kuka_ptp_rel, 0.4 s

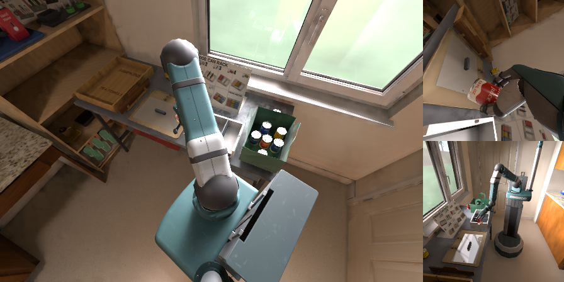R joints 34 52 120 -49 -22, 522 -306 963, 18 -39 -90, 92 -26 30, 47, tips 16 16 124, 21 78 125, 3 78 125. Torso joints 805. Base. Head -52 58. Camera -18 119 1742, 32 -42 -85, -79 -61 0

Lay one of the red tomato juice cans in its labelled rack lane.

PTP_REL {A1 5.16, A2 -4.86, A3 4.71, A4 7.64, A5 18.93}
GRIP(32.0)
SET_thumb({thumb_x -1.0, thumb_y 0.0, thumb_z 0.0})
